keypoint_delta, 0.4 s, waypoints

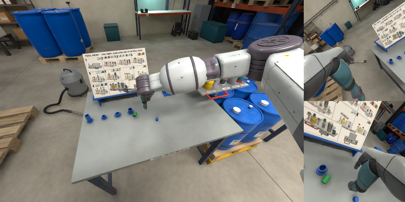R -35 535 538, 0 100 -2, 16 2 99, 33, tips 21 21 153, 22 95 155, 8 54 93. L -648 213 267, 0 100 0, 25 0 -97, 119, tips 21 14 152, 30 -130 154, 6 -130 154. Base. Head -14 44. Camera 647, 0 69 72, 100 0 0

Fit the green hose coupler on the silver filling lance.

R426543480499500507503499497t500500500i500500500m500500500 L499500500501500501501500501t500500500 B500500500
